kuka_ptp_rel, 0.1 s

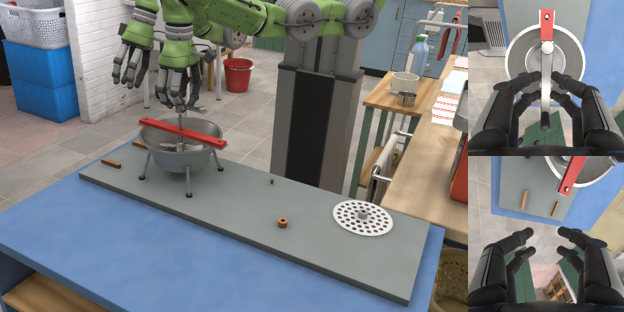R joints 15 -25 77 76 48 -132 13, 511 -312 214, 38 -10 -92, 87 37 32, 38, tips 19 -27 146, 18 27 147, -18 26 146, -18 -26 147. L joints -34 34 45 32 122 144 -24, 553 -119 211, 1 0 -100, 100 -1 1, 13, tips 19 15 146, 18 -14 146, -18 -14 146, -18 14 146. Torso joints 792. Base. Camera 1320 433 595, -77 -41 -48, -49 87 4

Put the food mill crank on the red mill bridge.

R: GRIP(37.6)
L: PTP_REL {A1 -0.01, A2 -0.02, A3 -0.44, A4 0.27, A5 0.30, A6 -0.40, A7 0.31}
L: GRIP(0.0)
